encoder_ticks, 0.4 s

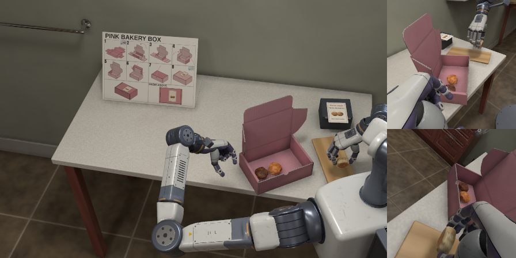R joints 92 59 -102 119 104 -47 -23, 431 -138 101, -7 1 -100, 24 97 0, 42, tips 17 17 125, 21 73 126, 4 75 125, -12 63 122, -28 67 109. L joints 40 66 -24 102 116 -88 -14, 435 289 196, -40 -30 -87, -60 80 0, 34, tips 15 -13 124, 15 -80 125, 7 -43 74, -10 -40 66, -21 -39 59. Torso joints 647. Camera -640 586 1540, 69 -12 -72, -22 -97 -5
3092,2724,889,3402,3226,1513,1782,42,17,17,125,21,73,126,4,75,125,-12,63,122,-28,67,109,2500,2803,1776,3207,3368,1048,1887,34,15,-13,124,15,-80,125,7,-43,74,-10,-40,66,-21,-39,59,647

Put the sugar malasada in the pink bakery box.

3157,2578,860,3317,3047,1564,2193,41,17,18,125,21,72,126,4,75,125,-12,62,122,-28,68,110,2505,2802,1777,3207,3370,1045,1891,34,15,-13,124,15,-80,125,7,-43,74,-10,-40,66,-22,-39,59,644
